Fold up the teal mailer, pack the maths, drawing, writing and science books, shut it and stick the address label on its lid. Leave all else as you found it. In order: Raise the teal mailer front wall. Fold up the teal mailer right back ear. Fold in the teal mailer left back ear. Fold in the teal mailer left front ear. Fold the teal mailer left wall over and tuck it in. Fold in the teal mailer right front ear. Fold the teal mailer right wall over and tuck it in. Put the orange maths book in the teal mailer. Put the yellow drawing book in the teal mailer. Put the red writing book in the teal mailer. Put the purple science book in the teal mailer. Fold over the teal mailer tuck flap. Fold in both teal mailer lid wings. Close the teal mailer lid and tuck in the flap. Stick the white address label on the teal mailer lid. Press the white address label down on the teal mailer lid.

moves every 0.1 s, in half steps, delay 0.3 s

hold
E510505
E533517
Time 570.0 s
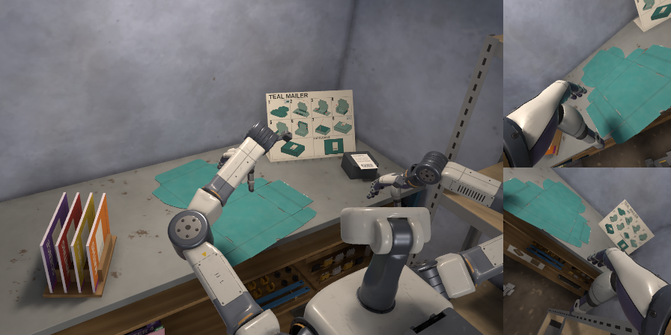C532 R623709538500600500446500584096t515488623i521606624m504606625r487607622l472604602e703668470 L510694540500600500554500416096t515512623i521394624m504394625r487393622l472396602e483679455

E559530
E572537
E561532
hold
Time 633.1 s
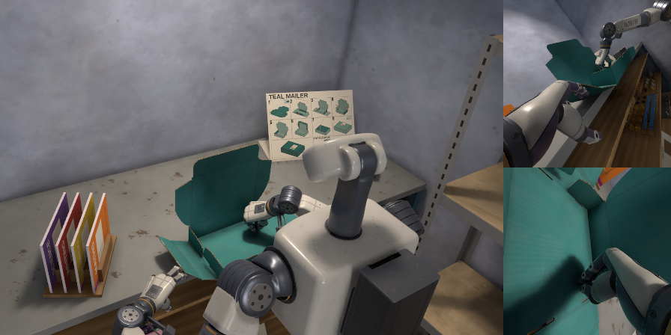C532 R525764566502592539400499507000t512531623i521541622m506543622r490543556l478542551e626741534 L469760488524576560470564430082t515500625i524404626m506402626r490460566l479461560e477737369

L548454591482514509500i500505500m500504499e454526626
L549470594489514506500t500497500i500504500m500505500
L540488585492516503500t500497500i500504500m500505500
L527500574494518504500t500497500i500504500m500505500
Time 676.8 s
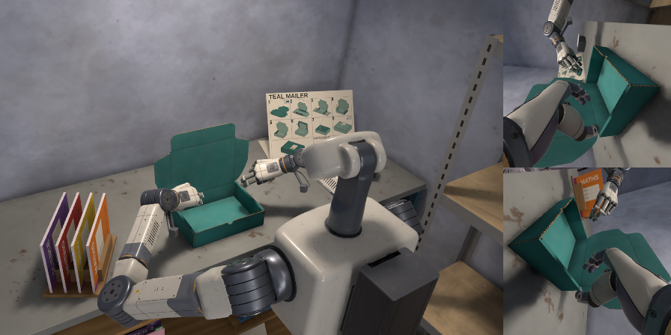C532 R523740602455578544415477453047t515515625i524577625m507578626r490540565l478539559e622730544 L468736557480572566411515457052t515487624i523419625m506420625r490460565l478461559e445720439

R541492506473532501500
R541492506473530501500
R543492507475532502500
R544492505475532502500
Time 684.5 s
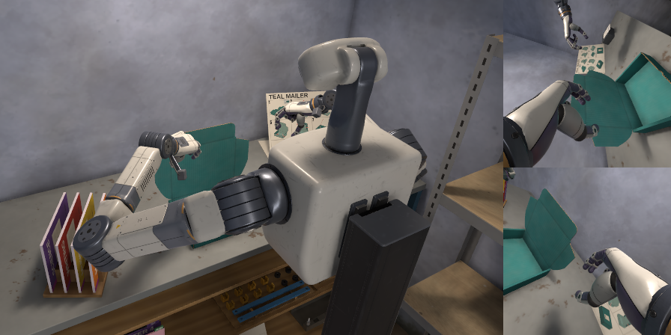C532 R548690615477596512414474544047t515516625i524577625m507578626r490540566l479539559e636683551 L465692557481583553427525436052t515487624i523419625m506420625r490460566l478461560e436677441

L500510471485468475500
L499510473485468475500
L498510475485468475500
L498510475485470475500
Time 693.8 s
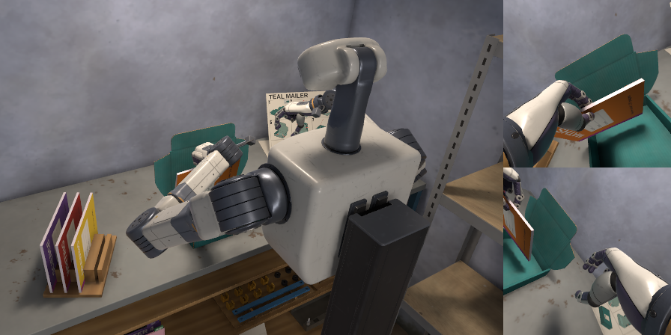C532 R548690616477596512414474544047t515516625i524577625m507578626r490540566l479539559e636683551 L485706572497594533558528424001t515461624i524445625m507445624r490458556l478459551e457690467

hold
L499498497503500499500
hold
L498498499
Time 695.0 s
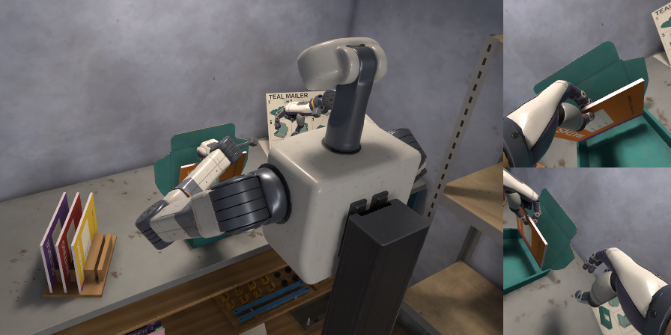C532 R548690615477596512414474544047t515516625i524577625m507578626r490540566l479539559e636683551 L486711585497593537552533421001t515461624i524445625m507445624r490458556l478459551e462689474

L488542521507498503500e512506503
L490536517507498503500
L490532513
L494520508504500502500
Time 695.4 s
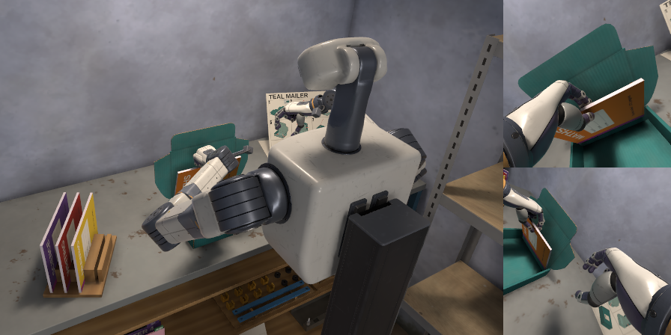C532 R548690616477596512414474544047t515516625i524577625m507578626r490540566l479539559e636683551 L483720591494591541552537423001t515461624i524445625m507445624r490457556l478458551e465691475

hold
hold
hold
hold
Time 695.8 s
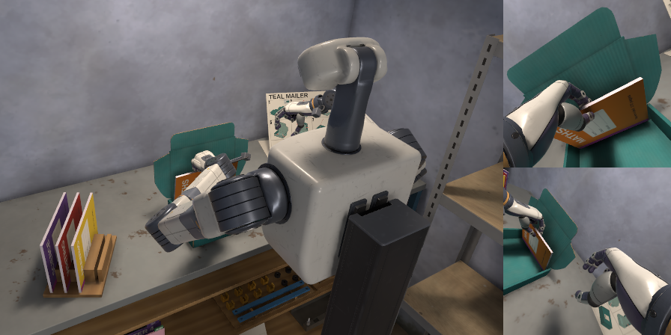C532 R548690616477596512414474544047t515516625i524577625m507578626r490540566l479539559e636683551 L481726593493590543552540425001t516461623i524445625m507445625r490457556l478458551e467692475

Lt506463479m497520487
L500500500
L502500501
L505500504
L501504507
L498512508501498503500
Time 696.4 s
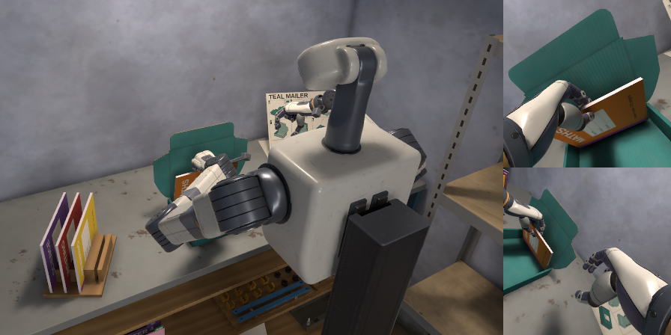C532 R548690615477596512414474544047t515516625i524577625m507578626r490540566l479539559e636683551 L481726593493590543552540425001t516461624i524445625m507445625r490457556l478458551e467692475

L501516498505498504500
L512516484510500507500
L521518464515502509500
L529522452518502513500
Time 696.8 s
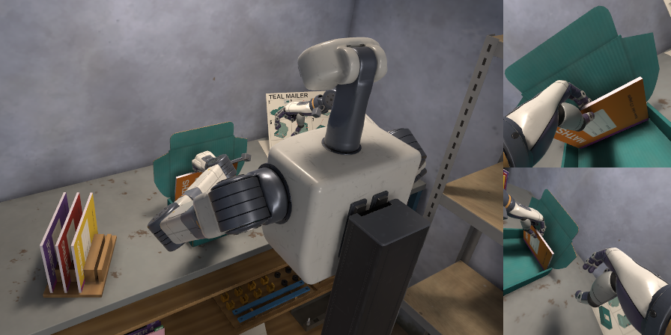C532 R548690615477596512414474544047t515516625i524577625m507578626r490540566l479539559e636683551 L481727595492590543552541425001t516461624i524445625m507445625r490457556l478458551e468692476

L531526448521502516500e507538448
L530528450521502516500
L528530455522502515500
L528534460522502515500
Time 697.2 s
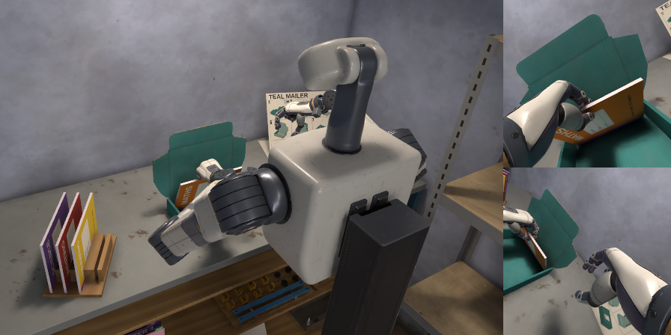C532 R548690615477596512414474544047t515516625i524577625m507578626r490540566l479539559e636683551 L486730588487584552548552429001t516461624i524445625m507445624r490457556l478458551e470698470

L525536461524502516500
L523534465522500515500
L519534469522500515500
L519532474522500515500
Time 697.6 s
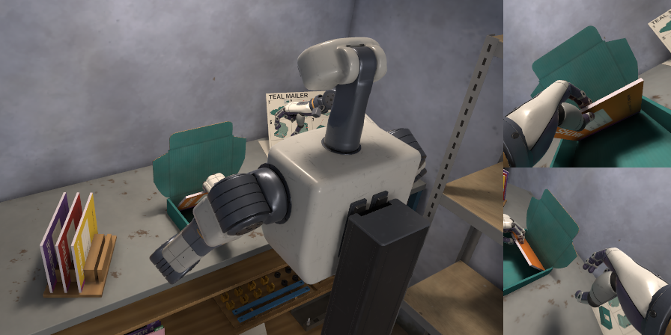C532 R548690615477596512414474544047t515516625i524577625m507578626r490540566l479539559e636683551 L491736580479573564541567438001t516461624i524445625m507445624r490457556l478458551e472704461

L516532476520500514500
L513526482516500512500
L508514488
hold
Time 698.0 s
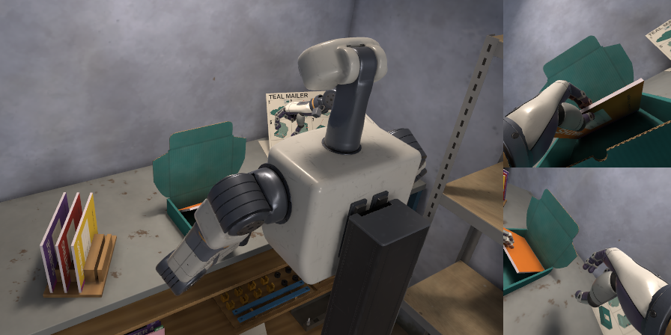C532 R548690615477596512414474544047t515516625i524577625m507578626r490540566l479539559e636683551 L494742574472560575534579449001t516461624i524446625m507445624r490457556l478458551e477708456

hold
L500500500
hold
L500502500495500496500t502479492i498511496m499510495
L501506498485500489500t500500501i500501500m500501500
L499510497475500484500t500502500i500498500m500498500e486498491
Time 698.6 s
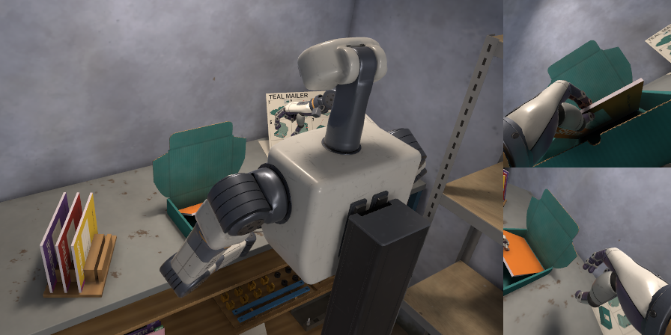C532 R548690615477596512414474544047t515516625i524577625m507578626r490540566l479539559e636683551 L495745572470555578530583453001t516461624i524446625m507446624r490457556l478458551e479710455

L499510497471500482500t500502499i500495500m500495500
L500512500469500481500t500508498i500488500m500488500r500501502l500501501
L500514500468500478500t500522499i500478500m500477501r500500504l501503503
L499516502468500478500t500526498i500480500r500502506l500501503
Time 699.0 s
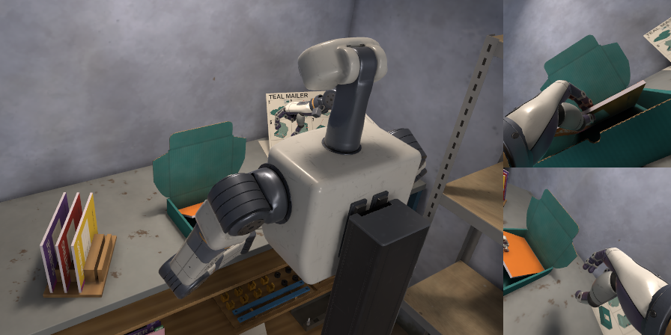C532 R548690615477596512414474544047t515516625i524577625m507578626r490540566l479539559e636683551 L496746572473563573535577446005t515465625i524445625m507445624r490457556l478458551e478710454

L499514502466500478500t500522498i500487500r500501503l501501505
L499516502466500478500t500515498m499496500r500503504l501501504
L496512503466500478500r500502503l501501504e481480526
L498512504466500478500t500501500r500501503l500500502
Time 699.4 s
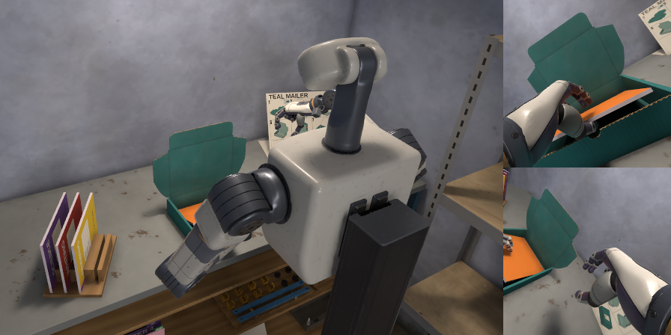C532 R548690615477596512414474544047t515516625i524577625m507578626r490540566l479539559e636683551 L496749571483580558544559432044t516483624i524425625m507424625r490458560l478460554e477709454

L497512505465502479500t500497500l500500502
L498514504466500478500t500494501r500499501
L498512504468500478500t500493501r500499501
L498512504470500479500t500494501
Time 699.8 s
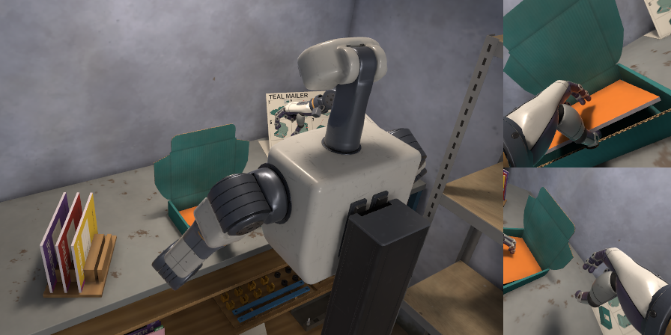C532 R548690615477596512414474544047t515516625i524577625m507578626r490540566l479539559e636683551 L496752571494591541551538423062t515497622i524420625m506420625r490461564l479461558e474706459

L498510504471500482500t500494501
L498510499473500483500t500491501i500503500m500504500l500500499
L498506499475500484500t501481499i499508499m500510499r500500497l500500497
L498492499481500489500t501474497i499511499m500513498l501500497e492482523
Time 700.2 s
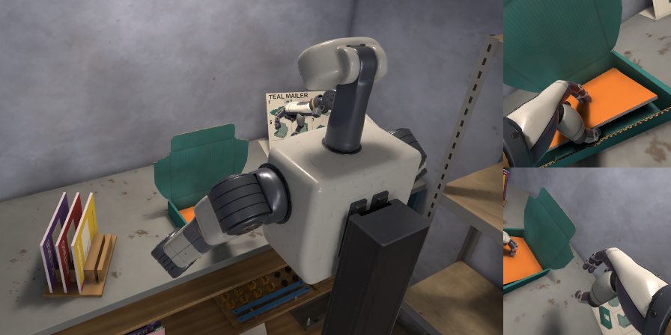C532 R548690615477596512414474544047t515516625i524577625m507578626r490540566l479539559e636683551 L496755571509598518554510416059t515494623i524420625m506418625r490460566l479461560e473702465

L500470500t500502500i500496500m500497501r500500501l500500501e486484516
L499448497r500500502l500500502e480486504
L497426496500498500500l500500502e478484501
L486418482502494501500r500500501
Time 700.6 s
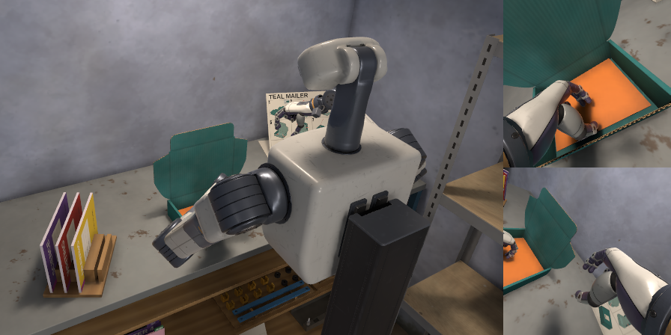C532 R548690616477596512414474544047t515516625i524577625m507578626r490540566l479539559e636683551 L496756571520598502554491416034t516477623i523428625m506427624r490460563l479461557e472699470

L470418461505488504500
L451426439508480506500
L441434428510476507500
L437440422510474507500e452498433
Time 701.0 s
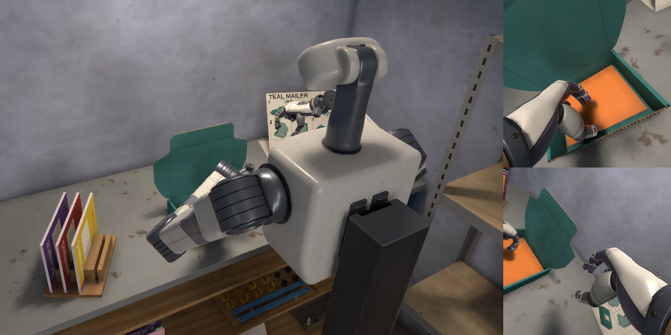C532 R548690615477596512414474544047t515516625i524577625m507578626r490540566l479539559e636683551 L496743569520598502555490417051t515486624i524420625m506420625r490460566l479461559e468696471

L438444420507474508500e454494434
L437442422507474508500e457490436
L437444422509474509500e462490436
L435442421509472509500
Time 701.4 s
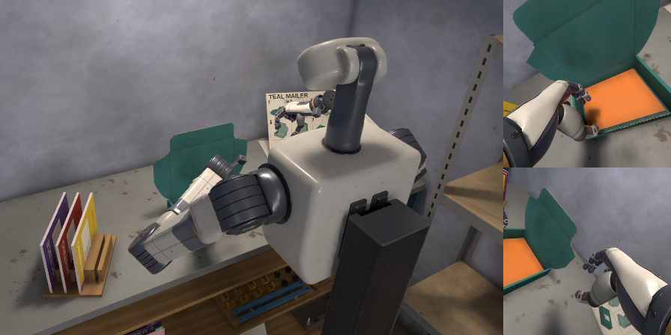C532 R548690615477596512414474544047t515516625i524577625m507578626r490540566l479539559e636683551 L485730557514598510567498426052t515487624i524420625m506420625r490460566l479461559e459696459

L435444421509472509500
L432446424507472508500
L428452428507472508500
L417462437505470504500e468472441
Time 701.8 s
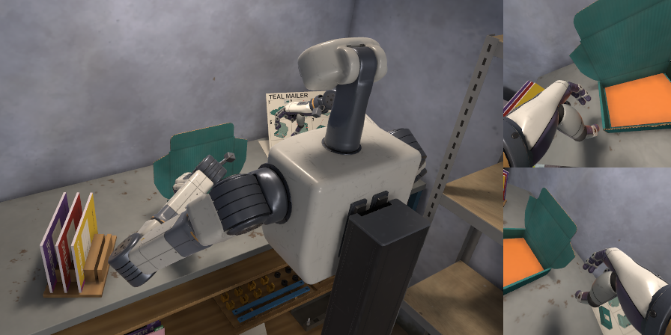C532 R548690615477596512414474544047t515516625i524577625m507578626r490540566l479539559e636683551 L473718542506598519579506439052t515487624i524420625m506420625r490460566l479461559e451694446

L405476444502470501500e469468444
L396490458499470497500e474470452
L391502469498470495500e480476462
L386508475496470494500e484478473
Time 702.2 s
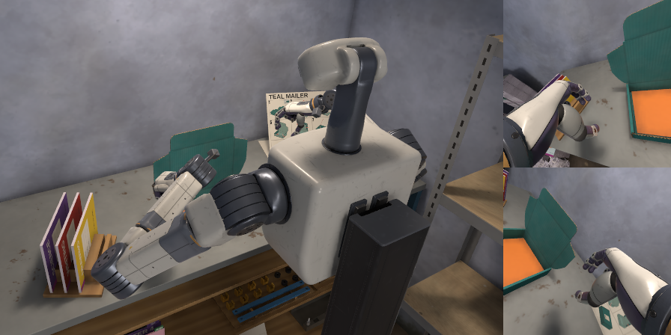C532 R548690615477596512414474544047t515516625i524577625m507578626r490540566l479539559e636683551 L458708528498597524589513456052t515487624i524420625m506420625r490460566l479461559e445690434

L387512478494470493500e485480480
L389512479495470491500e488482488
L389512479497470492500e488482492
L386512480496470494500
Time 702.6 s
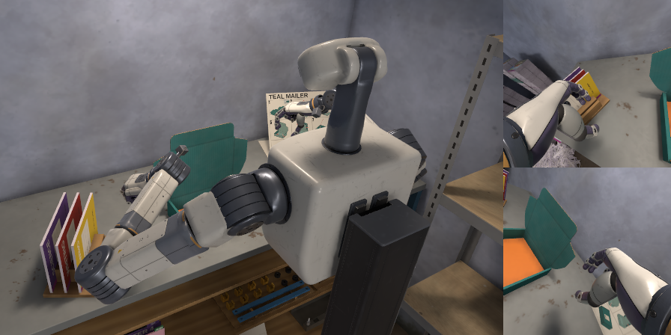C532 R548690615477596512414474544047t515516625i524577625m507578626r490540566l479539559e636683551 L437708521496597523596510475052t515487624i524420625m506420625r490460566l479461559e440685426

L390510479496472494500
L405508482496474494500
L423508486498480495500
L451504492499488497500
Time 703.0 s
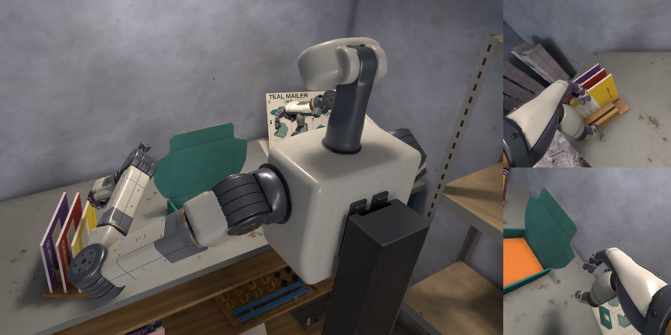C532 R548690615477596512414474544047t515516625i524577625m507578626r490540566l479539559e636683551 L415710517498598519600504494052t515487624i524420625m506420625r490460566l479461559e438682424

L478502496500494500500
hold
hold
L496508498t500494500i500505500m500505500
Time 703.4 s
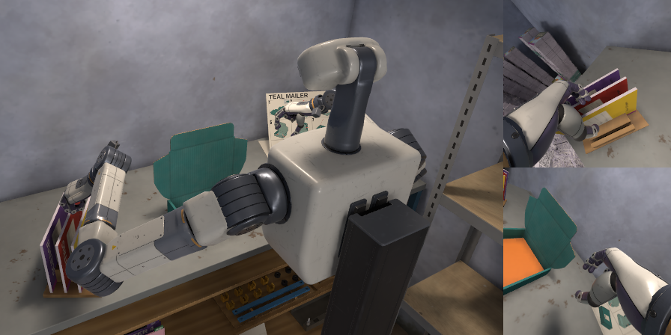C532 R548690615477596512414474544047t515516625i524577625m507578626r490540566l479539559e636683551 L399712514499598517600499508052t515487624i524420625m506420625r490460566l479461559e437680426

L492520498499498502500
L492532498i500505500m500505500
L497538501t500496500i500505500m500505500
L500540500t500497500i500505500m500505500
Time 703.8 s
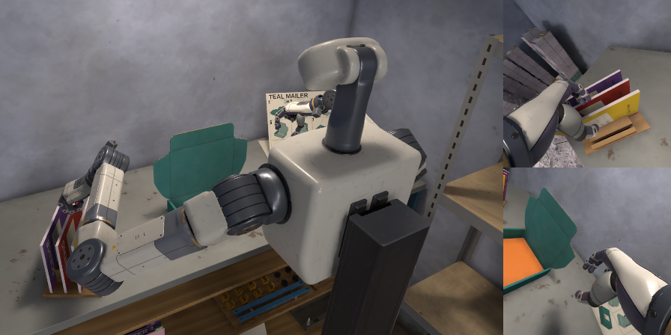C532 R548690615477596512414474544047t515516625i524577625m507578626r490540566l479539559e636683551 L398712514499598518600500509050t515486624i524421625m506421625r490460566l479461559e437680426

L502538501t500497500i500505500m500505500
L500534500t500497500i500505500m500505500e504504497
L500542500t500497500i500504500m500504500
L497544501t500496500i500504500m500504500
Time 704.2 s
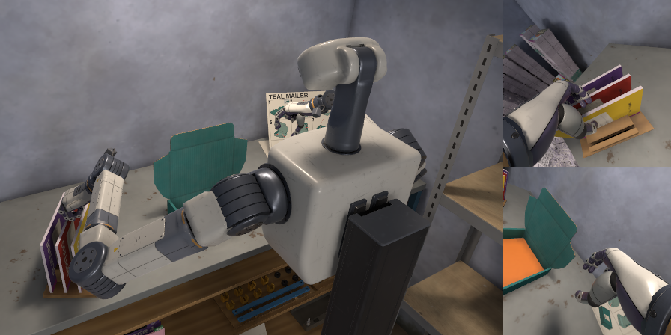C532 R548690615477596512414474544047t515516625i524577625m507578626r490540566l479539559e636683551 L397719514498598517599501510036t515479624i524428625m506428625r490460566l479461560e438682426

L497544501i500505500
L497544501t500496500
L497544501t499496500i500505500m499501502
L497544501t499496500i500505500
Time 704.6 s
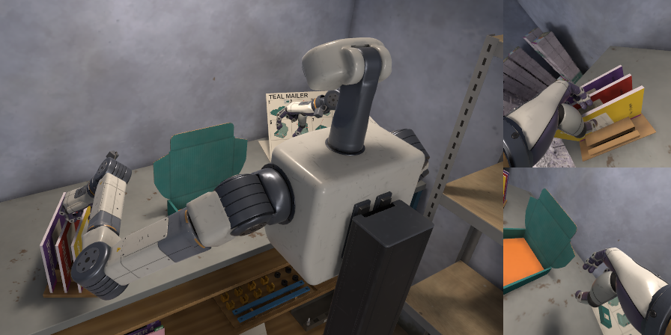C532 R550690615476596512414473544047t515516625i524577625m507578626r490540566l479539559e636683551 L397719513494598518599505511028t515476624i524433625m507433624r490460566l479461559e438682426

Lt500496500i500505500m499500502
L497544501t500496500i500505500m500496502
Lt500496500i500505500
Lt500496500i500505500
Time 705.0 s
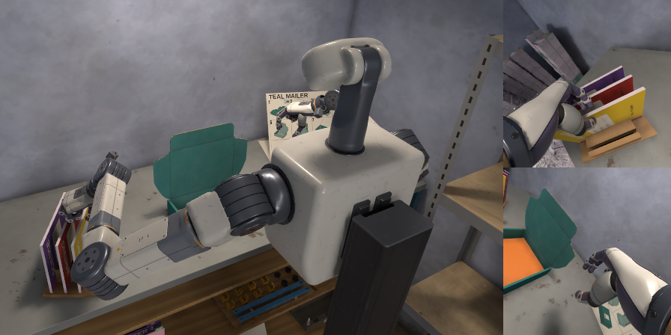C532 R549690615476596512414473544047t515516625i524577625m507578626r490540566l479539559e636683551 L396719513493598518599506511018t515471624i524439625m507436623r490460566l479461559e438682426

Lt500496500i500505500m499496502
Lt500496500i500504500
Lt501492498i499504498m499500501
Lt503477490i497512494m499507498r500500497l500500498
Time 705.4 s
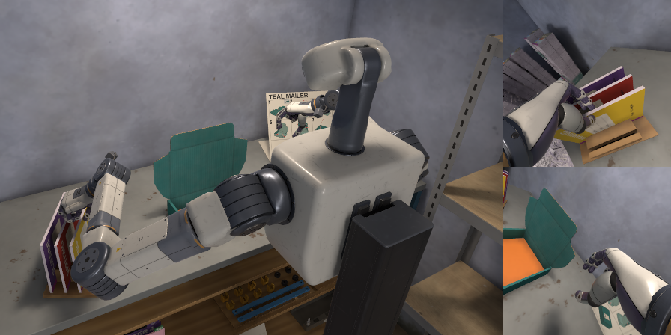C532 R549690615476596512414473544047t515516625i524577625m507578626r490540566l479539559e636683551 L396719513493598518599505511012t515467624i524445626m507435623r490460566l479461559e438682426

Lt505464481i495519490m499514495l501500497
Lt505463479i494521489m499514496r500500497
Lt505463479i494522489r500500497l501499497
L498528499i495523489r500500497
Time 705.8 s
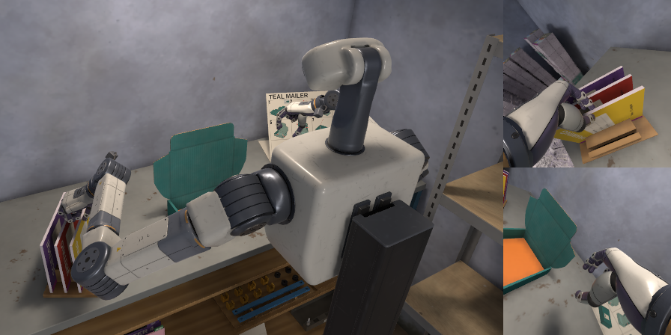C532 R549690615476596512414473544047t515516625i524577625m507578626r490540566l479539559e636683551 L396720513493598518599505511007t515463624i525446626m507436622r490460565l479461559e438682426

L498506499r500500497l500500498
L497474501r500500497l500500498
L497434501
L511406494502502496500m499507497r500499497l500499498
